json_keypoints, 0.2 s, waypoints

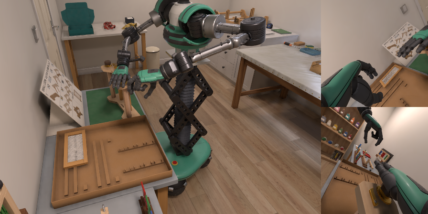R 420 247 204, 12 44 -89, 31 83 46, 30, tips 55 104 74, 27 144 97, 4 154 101, -17 145 98, -40 124 85. L 395 473 308, 36 -14 -92, -87 30 -39, 44, tips 15 -17 125, 24 -77 126, 6 -77 126, -10 -40 66, -21 -39 59. Base. Camera 565 1252 750, -27 -80 -54, -95 32 0
{"right": {"points": [406.0, 193.3, 310.1, 412.7, 226.1, 192.3, 428.1, 267.4, 215.0], "thumb": [55.3, 104.0, 74.4], "index": [26.7, 143.6, 96.6], "middle": [4.1, 153.6, 101.5], "ring": [-17.4, 145.2, 97.5], "little": [-40.2, 123.5, 84.7]}, "left": {"points": [352.2, 490.6, 418.2, 367.4, 483.1, 295.1, 423.5, 463.6, 320.1], "thumb": [15.0, -17.2, 124.6], "index": [23.6, -76.5, 125.5], "middle": [6.2, -76.8, 125.6], "ring": [-9.6, -40.3, 65.9], "little": [-20.9, -39.0, 59.4]}, "base": [0.0, 0.0, 0.000]}

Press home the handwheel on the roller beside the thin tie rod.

{"right": {"points": [406.7, 192.8, 300.9, 413.4, 225.6, 183.1, 428.7, 266.5, 205.6], "thumb": [54.8, 104.2, 74.5], "index": [26.6, 143.6, 96.5], "ring": [-17.3, 145.2, 97.5], "little": [-40.5, 124.8, 83.8]}, "left": {"points": [352.9, 490.8, 417.8, 368.0, 483.3, 294.7, 424.2, 463.8, 319.7], "thumb": [15.1, -16.5, 124.6], "index": [23.5, -77.2, 125.5], "middle": [6.1, -77.0, 125.6], "little": [-20.6, -39.1, 59.5]}}
